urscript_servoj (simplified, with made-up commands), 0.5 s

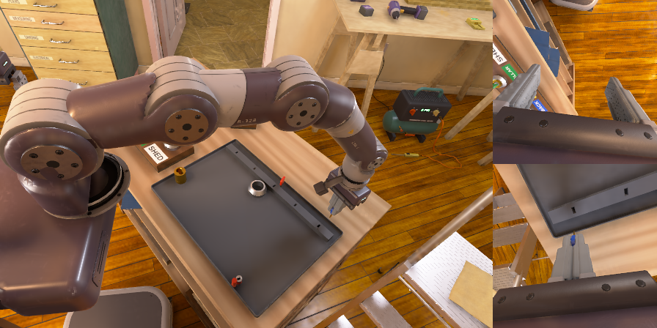R joints 80 81 0 56 0 43 -17, 150 -714 898, 0 0 -100, 90 44 0, 5. L joints -24 8 30 112 0 30 24, 345 58 1100, 0 0 -100, 0 100 0, 94. Torso joints 859. Base. Camera -238 -377 1555, 64 -13 -76, -12 -99 7
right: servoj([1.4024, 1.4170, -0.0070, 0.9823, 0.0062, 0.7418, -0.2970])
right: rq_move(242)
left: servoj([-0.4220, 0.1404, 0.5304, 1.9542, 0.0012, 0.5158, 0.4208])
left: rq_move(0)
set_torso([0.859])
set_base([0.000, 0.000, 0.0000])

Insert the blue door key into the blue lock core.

right: servoj([1.4019, 1.2416, -0.0045, 1.0990, 0.0059, 0.8054, -0.2960])
right: rq_move(254)
left: servoj([-0.4234, 0.1407, 0.5299, 1.9535, 0.0011, 0.5166, 0.4222])
set_base([0.000, 0.000, -0.0001])
